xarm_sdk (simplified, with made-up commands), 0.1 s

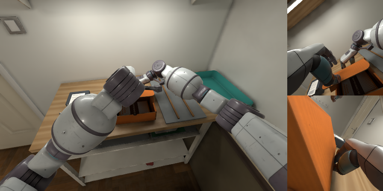R 827 -53 45, -6 35 -94, 7 94 34, 0, tips 21 50 153, 30 65 154, 6 63 154. L 686 -37 230, 39 0 -92, -92 0 -39, 40, tips 21 -28 153, 30 -88 154, 6 -88 154. Base. Head -11 42. Camera 225 -16 596, 73 -14 -67, -19 -98 0
right.set_servo_cartesian([827.3, -52.7, 45.5, 159.8, -4.8, 177.4])
right.set_gripper_position(0)
right.move_thumb(20.8, 49.9, 153.0)
right.move_index(30.2, 64.6, 154.4)
right.move_middle(5.5, 63.3, 153.9)
left.set_servo_cartesian([685.5, -37.5, 230.2, -157.3, -0.1, -89.7])
left.set_gripper_position(284)
left.move_thumb(21.2, -27.9, 152.8)
left.move_index(29.7, -88.3, 154.3)
left.move_middle(6.0, -87.9, 154.1)
base.move(0.0, 0.0, 0.0)
head.move(-11.0, 42.0)

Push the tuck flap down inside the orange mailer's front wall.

right.set_servo_cartesian([827.2, -52.3, 45.3, 159.7, -4.7, 177.4])
right.move_thumb(21.6, 51.7, 152.4)
right.move_index(29.7, 62.8, 153.5)
right.move_middle(5.5, 63.4, 154.0)
left.set_servo_cartesian([685.5, -37.6, 230.0, -157.3, -0.1, -89.9])
left.set_gripper_position(287)
left.move_thumb(22.0, -27.4, 153.1)
left.move_index(29.8, -87.7, 154.2)
left.move_middle(5.9, -88.0, 154.1)
head.move(-11.1, 42.0)
